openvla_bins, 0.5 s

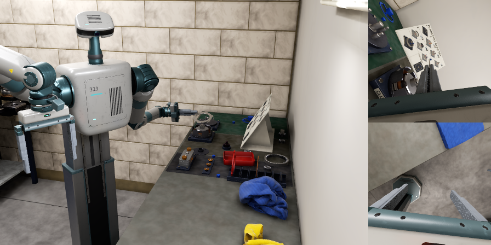R -398 116 1036, -1 94 34, -75 22 -62, 128. L 77 -65 2303, 98 3 -19, -8 -84 -54, 3. Base. Camera 880, 1 -94 -34

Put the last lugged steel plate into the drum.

128 129 127 128 128 128 255 122 162 136 102 98 132 0 128 128 128
